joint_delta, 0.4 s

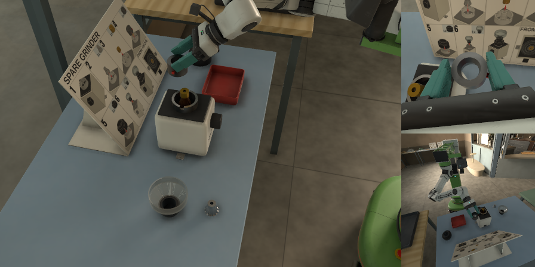R joints 22 74 -67 100 -137 73 39, 915 291 226, 69 40 -61, 50 -87 0, 58. Torso joints 312. Camera 424 1096 981, 30 -58 -75, -89 -46 0

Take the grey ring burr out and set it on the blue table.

R539422445477415438508490
